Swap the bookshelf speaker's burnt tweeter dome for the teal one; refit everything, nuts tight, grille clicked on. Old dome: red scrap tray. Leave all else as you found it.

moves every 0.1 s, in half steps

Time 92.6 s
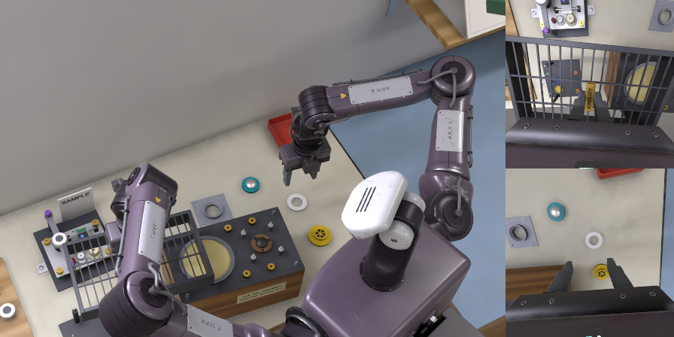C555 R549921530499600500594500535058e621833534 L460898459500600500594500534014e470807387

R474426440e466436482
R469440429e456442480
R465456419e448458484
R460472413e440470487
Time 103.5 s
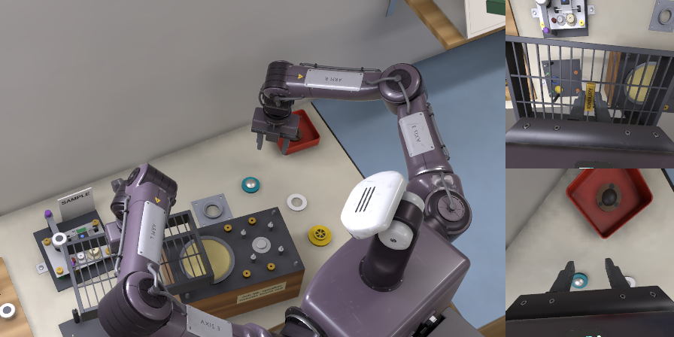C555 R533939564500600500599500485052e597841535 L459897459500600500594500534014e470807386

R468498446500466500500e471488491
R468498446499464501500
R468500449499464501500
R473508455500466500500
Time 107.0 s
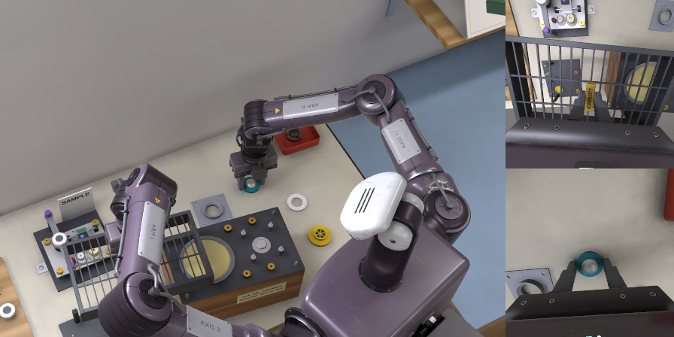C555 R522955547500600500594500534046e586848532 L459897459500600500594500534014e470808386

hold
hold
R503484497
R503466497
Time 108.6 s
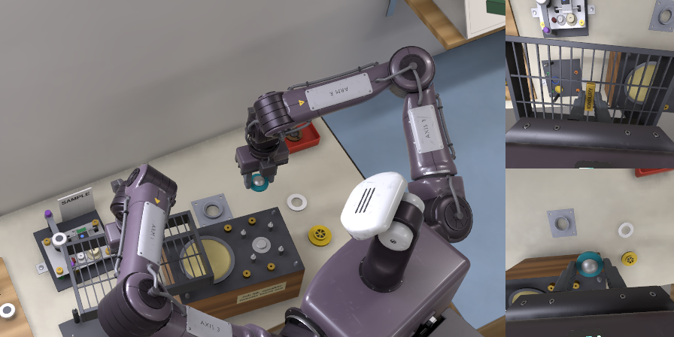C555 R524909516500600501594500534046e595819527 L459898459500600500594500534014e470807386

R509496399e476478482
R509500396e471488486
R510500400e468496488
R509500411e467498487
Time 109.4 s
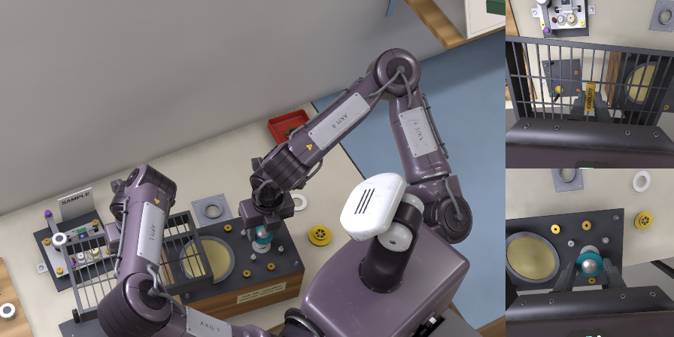C555 R526909484500600501594499535046e585815522 L459897459500600500594500534014e470807386

R503498500
hold
R504500499
R504508499
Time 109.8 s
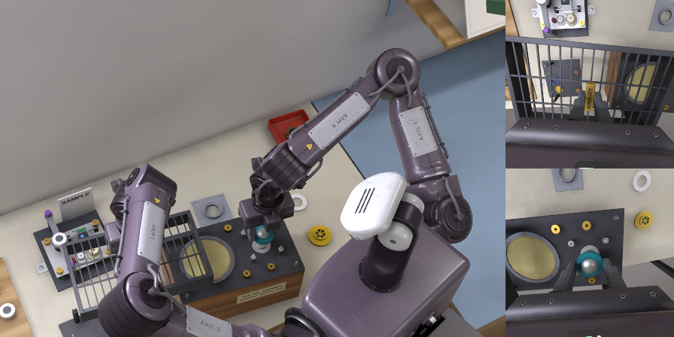C555 R526909484500600500594500534046e585815522 L459898459500600500594500534014e470807387

R503516500
R503526500
R503534500
R503530500
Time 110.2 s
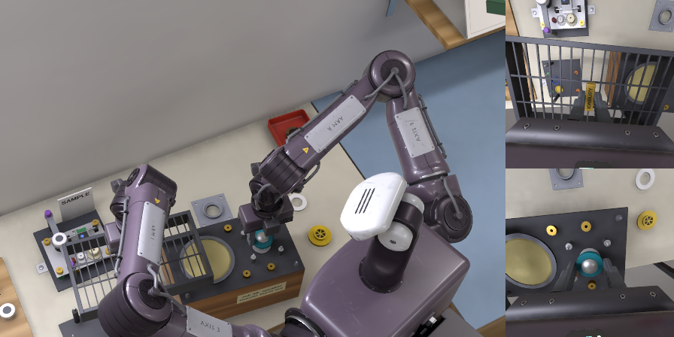C555 R526915484500600500594499534046e583818523 L459897459500600500594500534014e470807386

R503520497
R503514497
R504512499
R503508500
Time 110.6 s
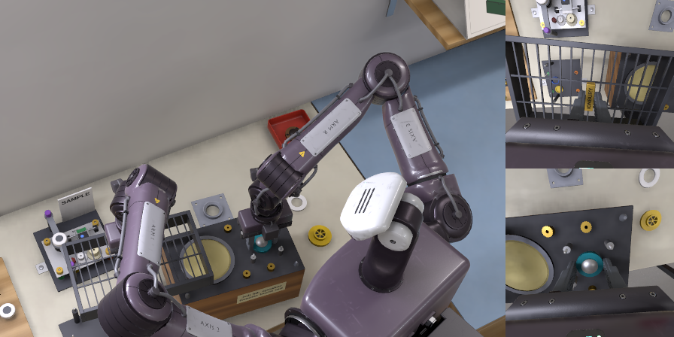C555 R526919483500600500594499535046e582820523 L459897459500600500594500534014e470807386

hold
hold
hold
R503494500
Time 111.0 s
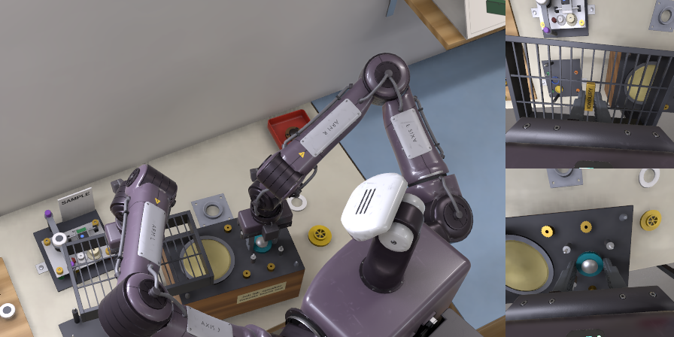C555 R526919483501600500594499535046e581820523 L459898459500600500594500534014e470808387

R504482502
R503466500
R504460499
R504464499e512480495
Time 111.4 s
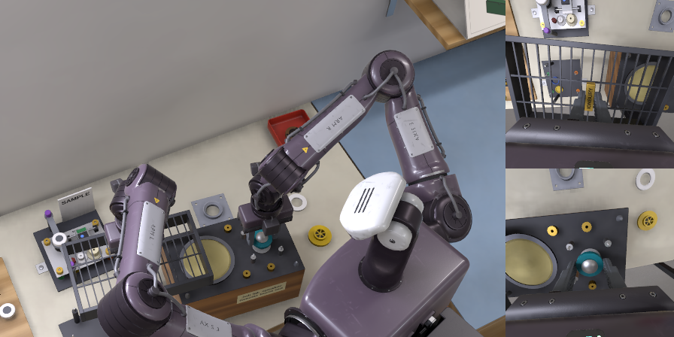C555 R526914484500600500594500534046e584818523 L459898459500600500594500534014e470807386

R504472499e509482495
R503484497
hold
hold
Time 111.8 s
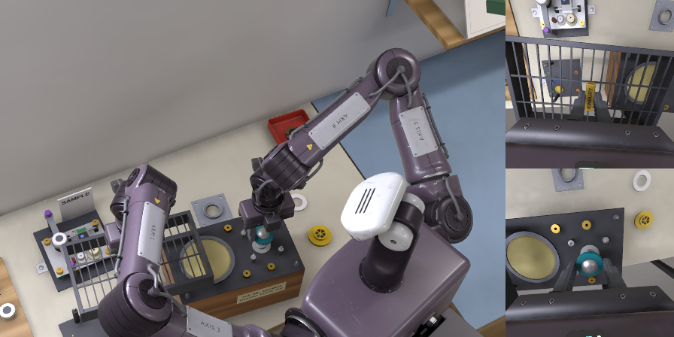C555 R526909483500600500594500534046e585815522 L459897459500600500594500534014e470807387

hold
hold
R504498499
R503502500
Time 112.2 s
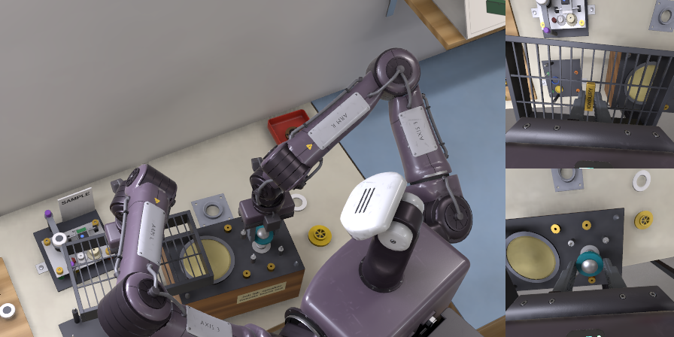C555 R526909483500600500594500535046e585815522 L459897459500600500594500534014e470807386

R503510500
R503520500
R503532500
R503534500
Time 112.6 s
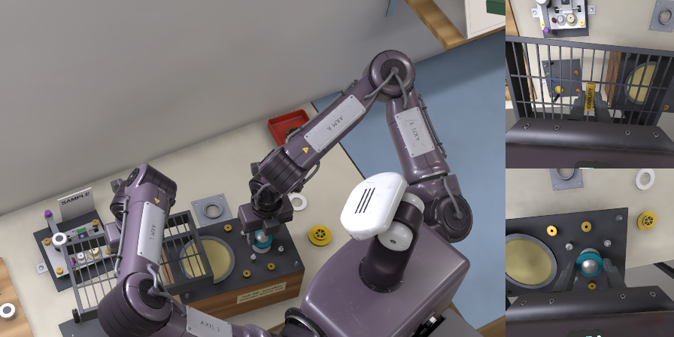C555 R526914484501600500594499534046e584817522 L459897459500600500594500534014e470807387

R503526500
R504518499
R504514499
R504510499
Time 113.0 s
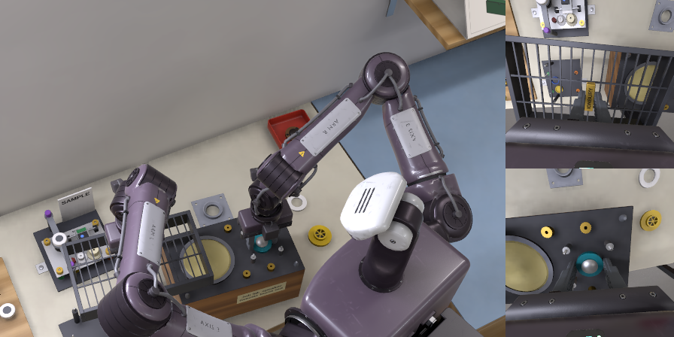C555 R526919484501600500594499535046e582820523 L459897459500600500594500534014e470807386

hold
hold
R503500500500500500509
hold
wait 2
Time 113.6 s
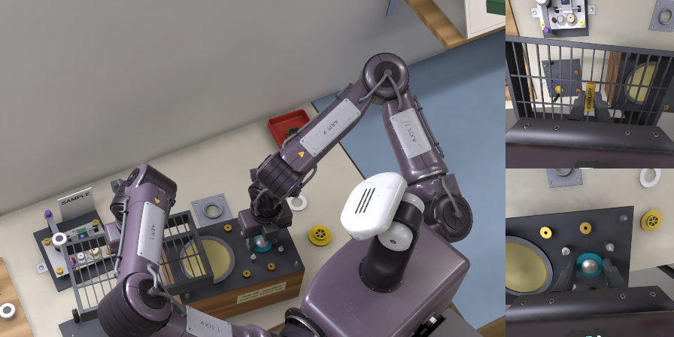C555 R526919484501600500594499535046e582820523 L459897459500600500594500534014e470807387

hold
hold
hold
hold
R503482497
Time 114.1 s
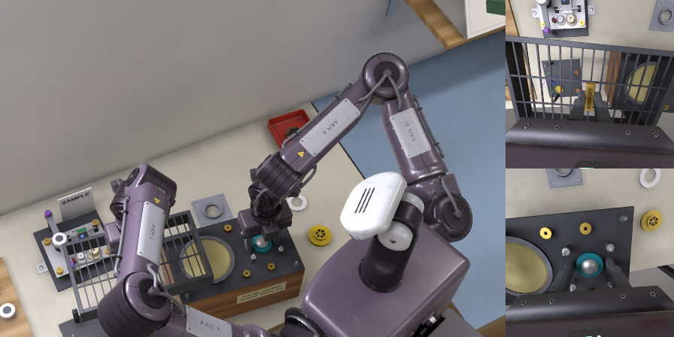C555 R526920484501600500594499535055e582820523 L459898459500600500594500534014e470807386

R503464500
R507450505
R511444512499498501503e531472496
R523460538
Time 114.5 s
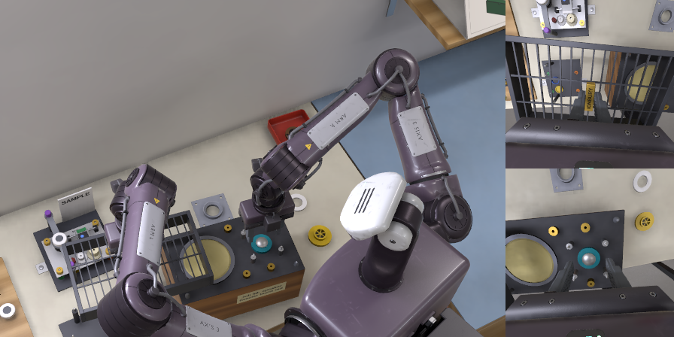C555 R527910485500600500594500535055e587815523 L459898459500600500594500534014e470807386

R537484569500500500500
R547498589
R550500595
R551500596e571510514
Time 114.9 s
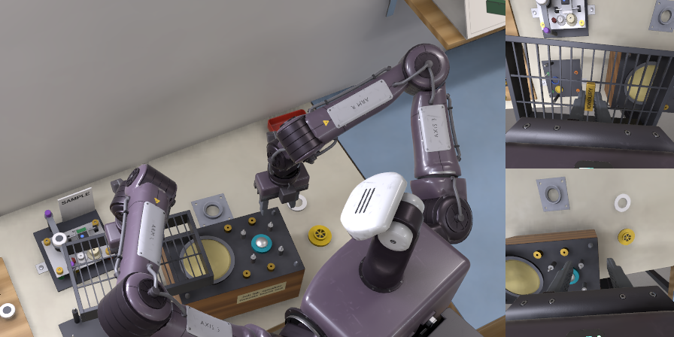C555 R536908503500600499594500535058e603817528 L459898459500600500594500534014e470807387

R550504595e567512510
R548516593e557520510
R546532588e545528511
R539554577e529532512
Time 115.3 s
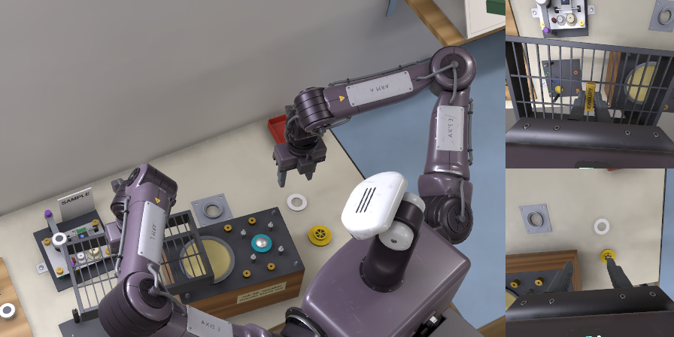C555 R545911522500600499594500535058e618821530 L459897459500600500594500534014e470807386

R533574564e512536513
R523590544e500550518
R516600524e492562521
R508600509e486568520
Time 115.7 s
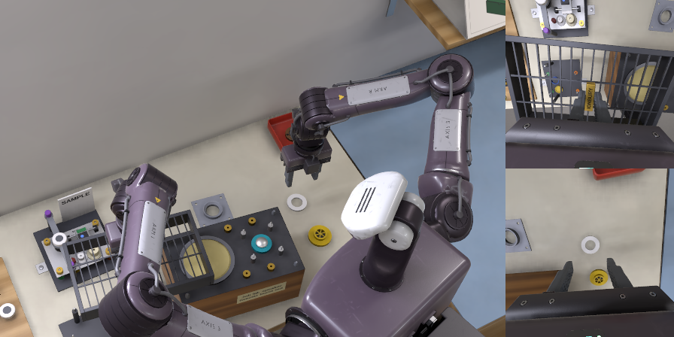C555 R552932535501600499594500535058e620832534 L459898459500600500594500534014e470807386

R503592500e479558516
R500568497e482544510
R499540496e493536507
R500518497
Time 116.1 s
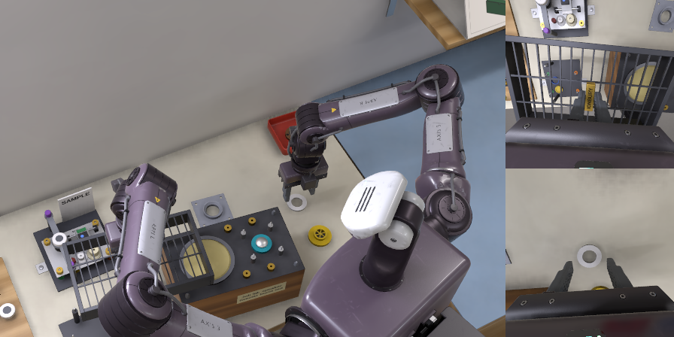C555 R552947536500600499594500535058e617843536 L459897459500600500594500534014e470807386

hold
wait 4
R500498497
hold
hold
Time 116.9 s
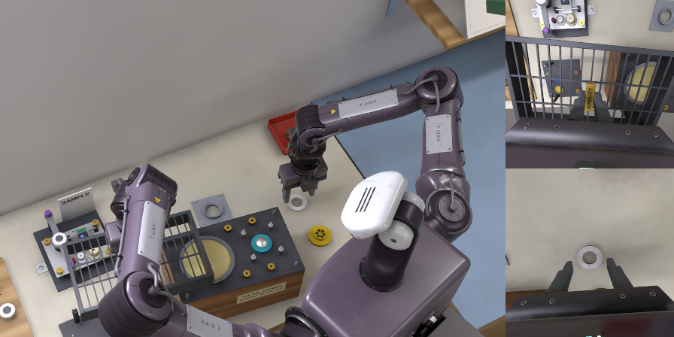C555 R552948536500600500594500535058e617844536 L459897459500600500594500534014e470807387

hold
R501506499
R501514499
R501522499
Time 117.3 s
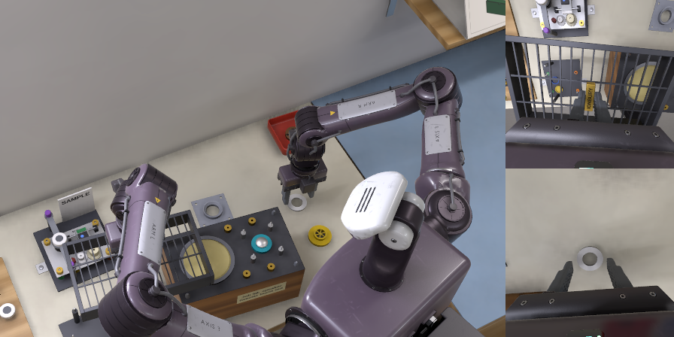C555 R551951535500600500594500535058e617844536 L459897459500600500594500534014e470807386

R501528499e489524502
R501524499e497526503
R503516497e493518501
Re496506501
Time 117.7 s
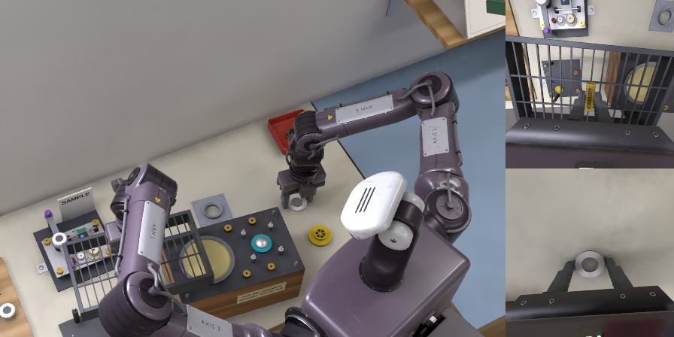C555 R552956536500600500594500535058e616849537 L459897459500600500594500534014e470807386

R501500499
hold
R500498497500500500497
hold
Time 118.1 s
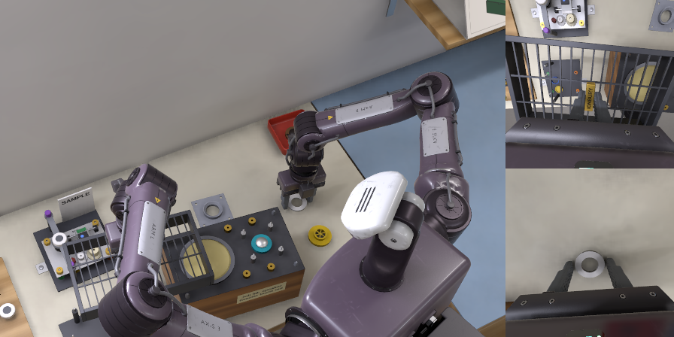C555 R552956536500600500594500535058e616849537 L459897459500600500594500534014e470807386

R501498499
hold
hold
hold
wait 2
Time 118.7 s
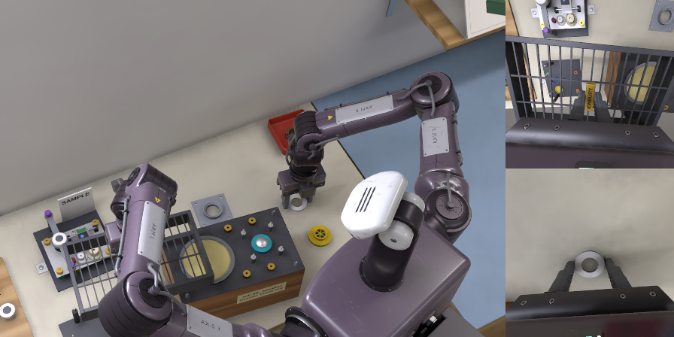C555 R552955536500600500594500535055e616849537 L459897459500600500594500534014e470807386

R501498499501500501497
hold
R503498497500500500497
hold
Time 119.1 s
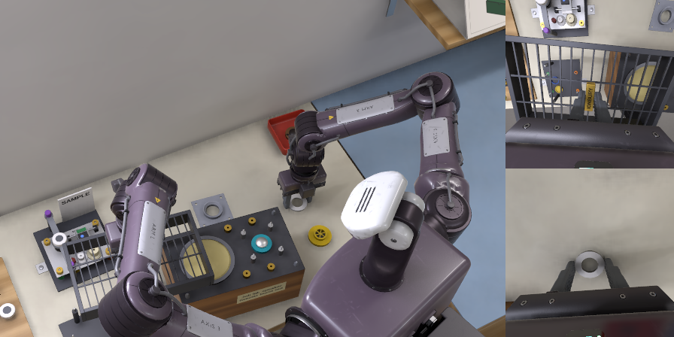C555 R552955536500600500594500535050e616849537 L459897459500600500594500534014e470807386

hold
hold
R500484497
R500464497
R501436499
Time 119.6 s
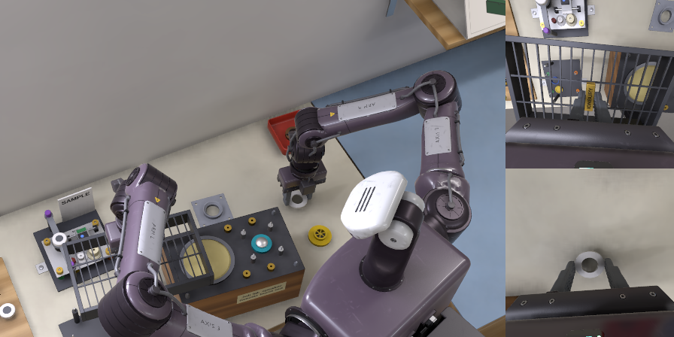C555 R552950536500600500594500535050e617848536 L459897459500600500594500534014e470807386

R502412496
R498398489
R493396480e499452493
R485400465e484430488
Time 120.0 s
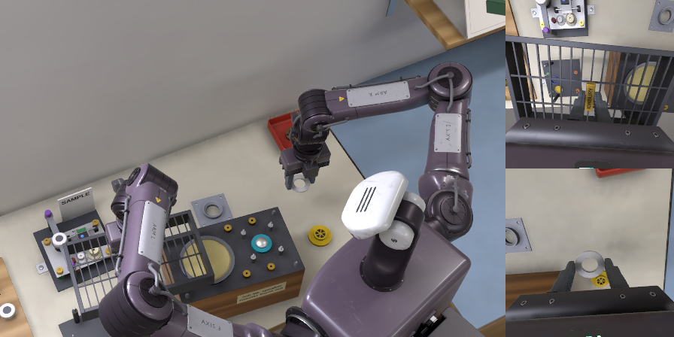C555 R550928533499600500594501535050e621839535 L460897459500600500594500534014e470807386

R477408451e473424484
R470422433e460430482
R464440420e450442483
R460460410e439446479
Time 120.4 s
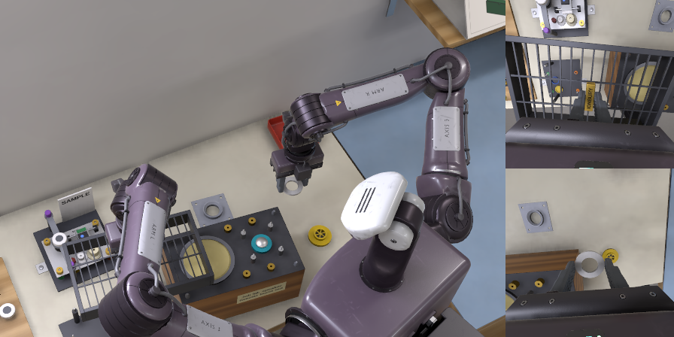C555 R543912517500600500594500535050e614824531 L459897459500600500594500534014e470807387

R457474404e430458479
R456486403e423476483
R456496403e419488484
R457500407e418492480
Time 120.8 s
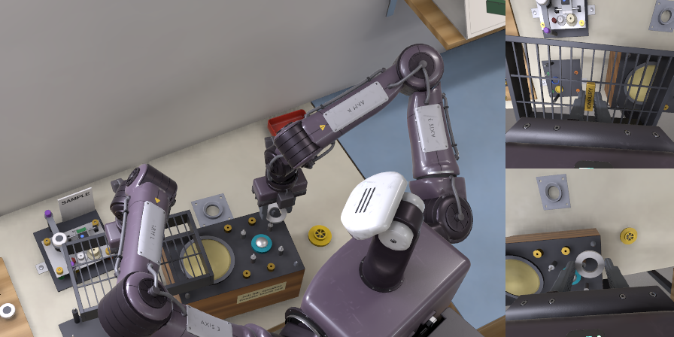C555 R532910496500600500594500535050e598817527 L459897459500600500594500534014e470807387

R461500414e425496476
R471498435
R485498459
R495498483
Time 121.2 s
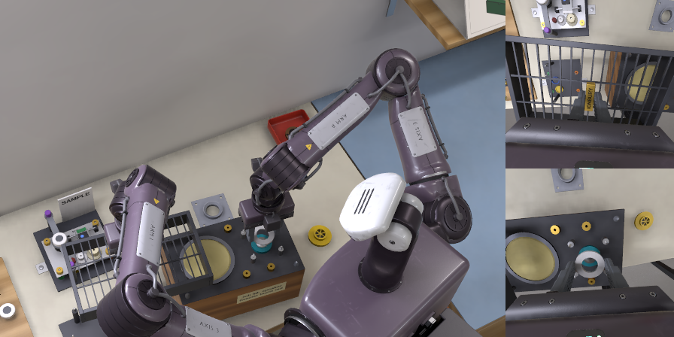C555 R526910483500600500594500535050e585816522 L459898459500600500594500534014e470807386

R502498496
hold
hold
hold
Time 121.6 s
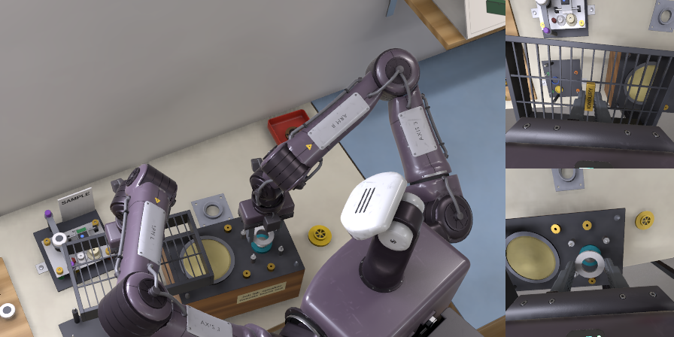C555 R526910483500600500594500535050e585816522 L459897459500600500594500534014e470807387

hold
R503500500
R504500502
hold
hold
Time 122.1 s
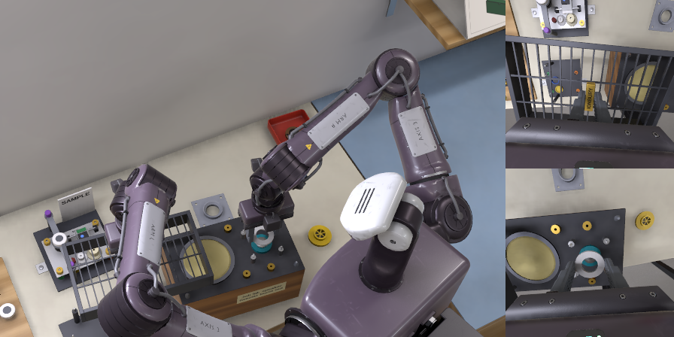C555 R526910484500600500594500535050e585816522 L459898459500600500594500534014e470807386

hold
R504504499
R504512499
R504520499
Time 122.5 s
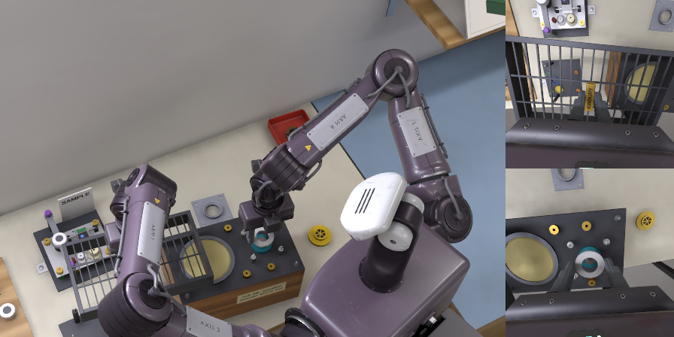C555 R526912484500600500594500535050e585817523 L459897459500600500594500534014e470807386

R504526499
R504524499
R504518499
R501512499
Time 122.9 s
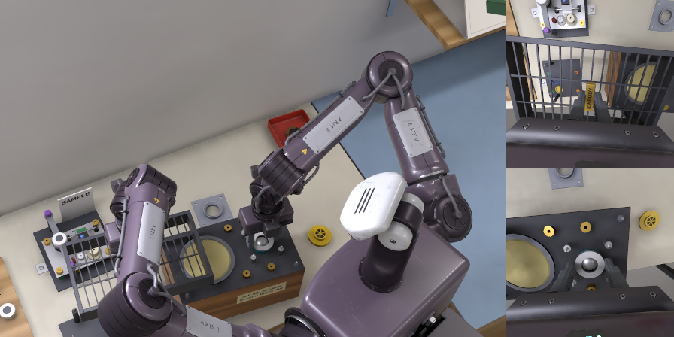C555 R526917484500600500594500535050e583819523 L459898459500600500594500534014e470807386

R501510499
R504506499
hold
hold
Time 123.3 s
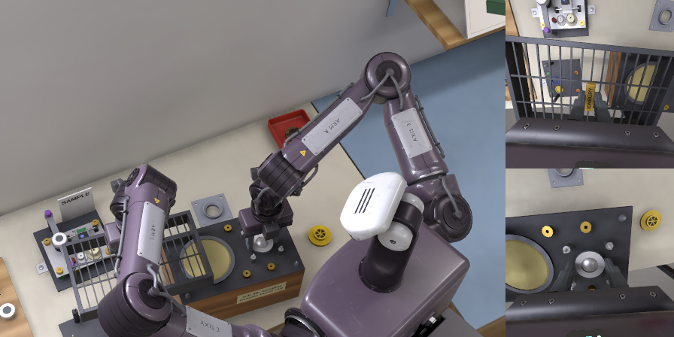C555 R526918484500600500594500535050e582820523 L459898459500600500594500534014e470807386

R503500500500500500508
hold
hold
hold
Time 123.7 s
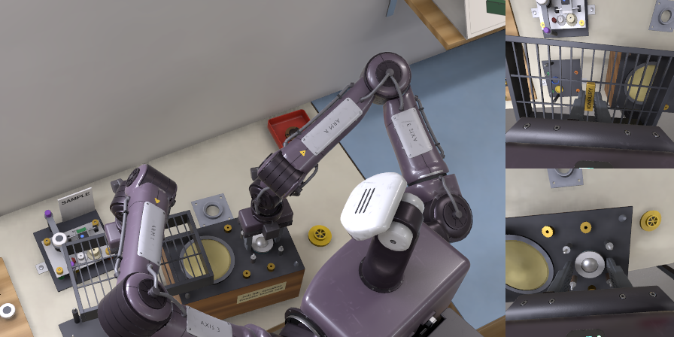C555 R526918484500600500594500535057e582820523 L459897459500600500594500534014e470807386

hold
hold
R504496499
R504482499
R506468500
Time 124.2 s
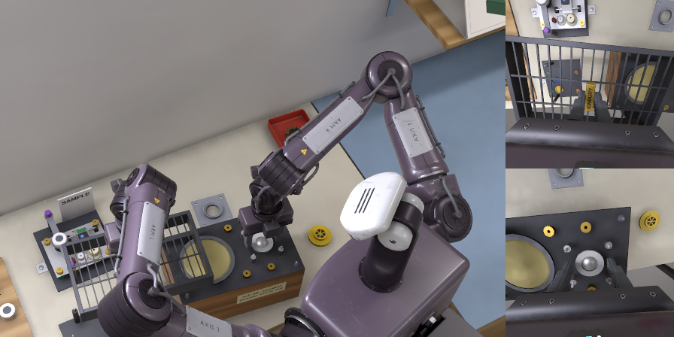C555 R526916484500600500594500535058e583820523 L459898459500600500594500534014e470807386

R511454503
R521450511500500500497e534474499
R545466530e557482510
R569488548e581500525
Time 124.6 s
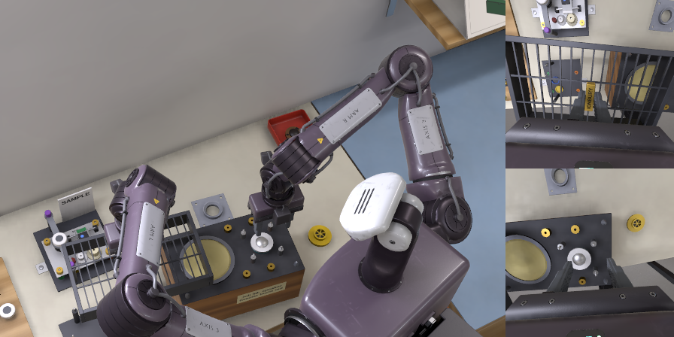C555 R533908488500600500594500535055e592815524 L459898459500600500594500534014e470807386

R584498559e598514528
R591502563500500500497e605520522
R591510563e607528515
R586520557501500499497e601538512
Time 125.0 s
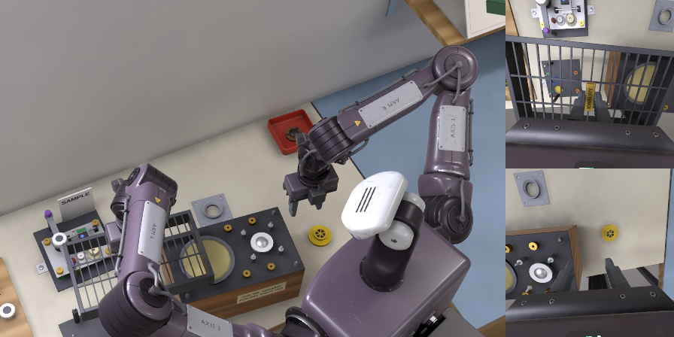C555 R553910503500600500594500535049e616819529 L460898459500600500594500534014e470807387

R576544550e580548509
R563566543501500499497e560550508
R542586529e528548510
R525598516500500500497e501542513
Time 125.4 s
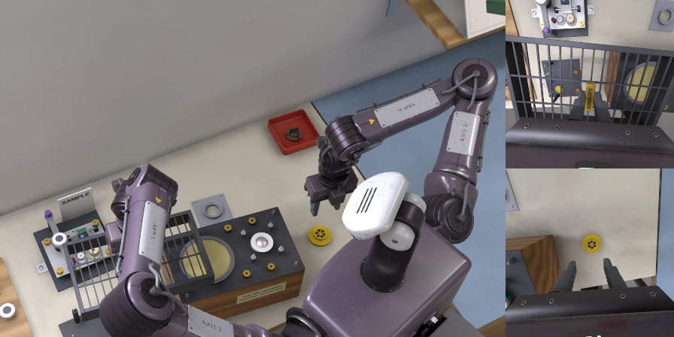C555 R565926511500600499594500535043e631831531 L460897459500600500594500534014e470807387

R511600506e483548517
R503592500501500501497e478560517
R502568496e484554512
R502540496e490534506
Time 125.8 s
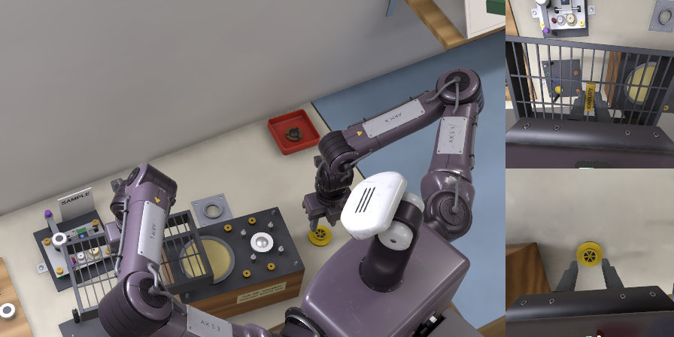C555 R565944511500600500594500535040e628842534 L459898459500600500594500534014e470808387

R501518499
R501504499
hold
hold
hold
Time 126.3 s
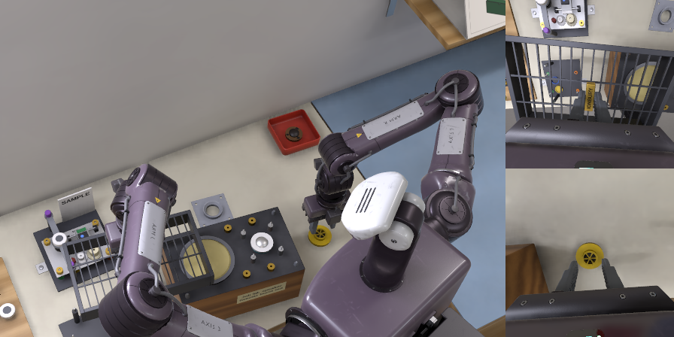C555 R565946511500600500594500535040e628844534 L459897459500600500594500534014e470807387

hold
hold
R500498497
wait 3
R503506497
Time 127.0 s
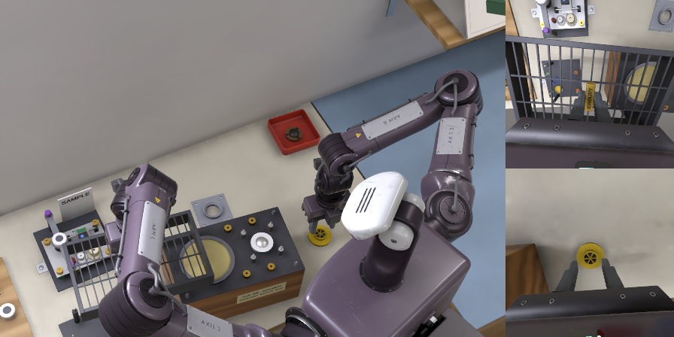C555 R565945511500600500594500535040e628844534 L459897459500600500594500534014e470807387

R503514497
R501524499
R501532499e493526504
R501526499e490526504
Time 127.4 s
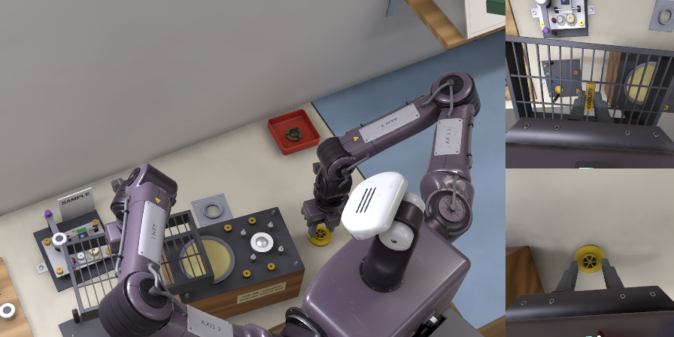C555 R565951511500600500594500535040e626847535 L459897459500600500594500534014e470807387

R501516499e491514502
R501506499
R503502497500500500500
hold
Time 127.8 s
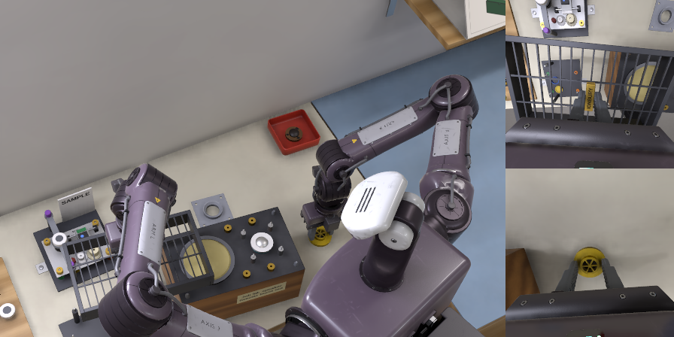C555 R565953511500600500594500535040e626849535 L459897459500600500594500534014e470807387

R501498499500500500497
hold
hold
hold
hold
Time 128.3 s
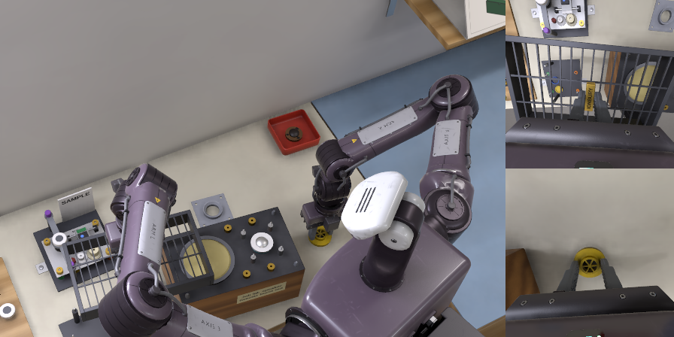C555 R565953512500600500594500535037e626849535 L459897459500600500594500534014e470807387

R502498496500500500497
hold
R501500499500500500497
hold
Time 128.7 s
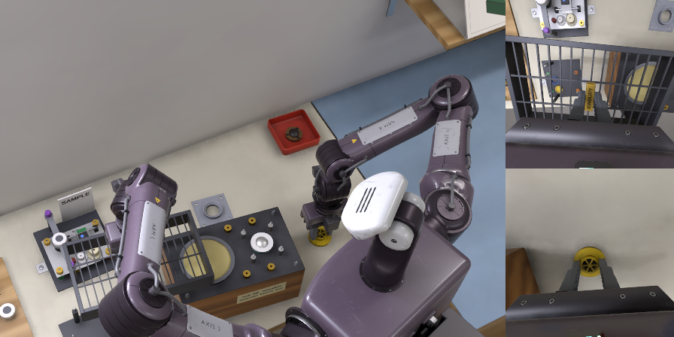C555 R565953511500600499594500535032e626849535 L459897459500600500594500534014e470807387

R501500499500500500497
hold
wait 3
R501486499
R501470499
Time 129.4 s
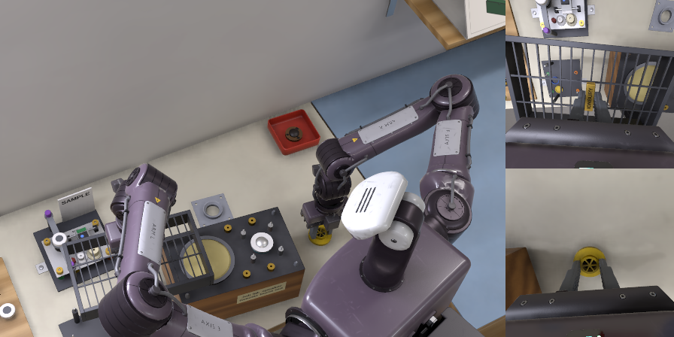C555 R565951511500600499594500535032e627848535 L459898459500600500594500534014e470807387

R501446499
R500424497
R498410494
R492404491e503458495
